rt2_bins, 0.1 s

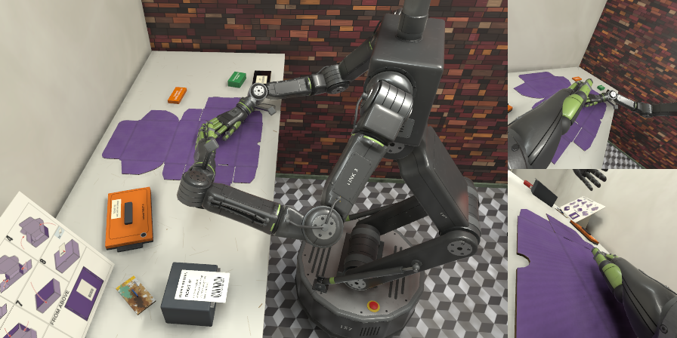R 551 41 771, 21 43 -88, 39 78 48, 28, tips 56 104 75, 27 141 101, 4 153 102, -17 145 97, -40 123 86. L 409 302 998, -43 -81 -41, -85 51 -11, 30, tips 55 -104 75, 27 -143 97, 5 -153 102, -17 -145 98, -40 -123 85. Base. Camera 54 1082 1711, 26 -69 -68, -94 -33 -2

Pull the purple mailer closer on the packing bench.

0 128 128 126 128 128 128 181 128 128 128 128 128 128 128 128 128 128 128 128 128 128 128 129 129 129 113 143 132 176 128 128 128 128 128 128 128 128 128 128 128 128 128 128 128 128 128 128
